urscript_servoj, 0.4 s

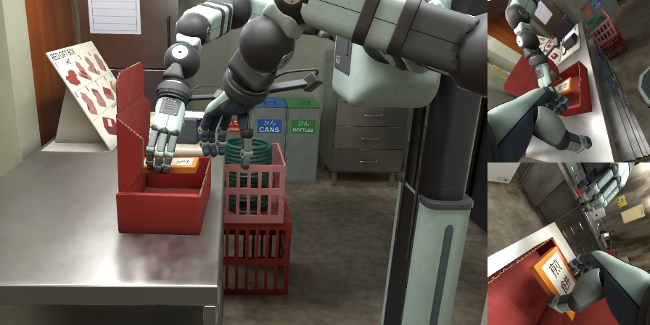R joints 97 -4 76 74 40 -5 -97, 486 182 961, 18 -1 -98, 5 100 0, 52, tips 12 6 105, 18 71 105, 4 71 105, -12 71 102. L joints 138 94 57 122 70 -22 -112, 367 327 1022, 1 0 -100, -53 85 0, 62, tips 13 -2 104, 18 -76 105, 3 -77 105, -10 -77 102. Torso joints 775. Base. Camera 375 1040 1244, -4 -95 -31, -100 3 2
servoj([1.6850, -0.0756, 1.3334, 1.2872, 0.6971, -0.0893, -1.6915]) # right
rq_move(90) # right
set_thumb([0.012, 0.006, 0.105]) # right
set_index([0.018, 0.071, 0.105]) # right
set_middle([0.004, 0.071, 0.105]) # right
set_ring([-0.012, 0.071, 0.102]) # right
servoj([2.4151, 1.6439, 1.0006, 2.1310, 1.2275, -0.3807, -1.9468]) # left
rq_move(60) # left
set_thumb([0.013, -0.002, 0.104]) # left
set_index([0.018, -0.076, 0.105]) # left
set_middle([0.003, -0.077, 0.105]) # left
set_ring([-0.010, -0.077, 0.102]) # left
set_torso([0.775])
set_base([0.000, 0.000, 0.0000])

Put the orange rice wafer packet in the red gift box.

servoj([1.5742, -0.1010, 1.2907, 1.2117, 0.6409, -0.0543, -1.7778]) # right
rq_move(137) # right
set_thumb([0.012, 0.027, 0.102]) # right
set_index([0.017, 0.058, 0.104]) # right
set_middle([0.003, 0.065, 0.104]) # right
set_ring([-0.012, 0.068, 0.102]) # right
servoj([2.4162, 1.6432, 1.0019, 2.1304, 1.2291, -0.3821, -1.9459]) # left
set_thumb([0.012, -0.002, 0.104]) # left
set_ring([-0.010, -0.076, 0.102]) # left
set_base([0.000, 0.000, -0.0002])
